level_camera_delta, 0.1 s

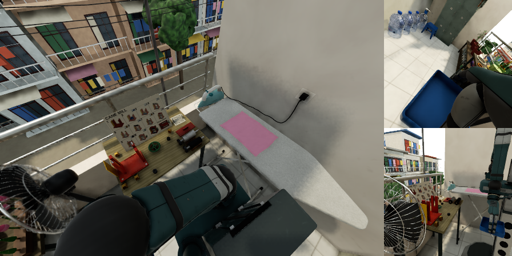R -224 771 -117, 2 100 -6, -87 -1 -49, 96, tips 15 -17 120, 21 114 119, 4 114 120. Base. Head -30 53. Camera 905, 0 80 60, 100 0 0

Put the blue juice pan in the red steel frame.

R500499501t500510503i499491503m500496501 B500500431
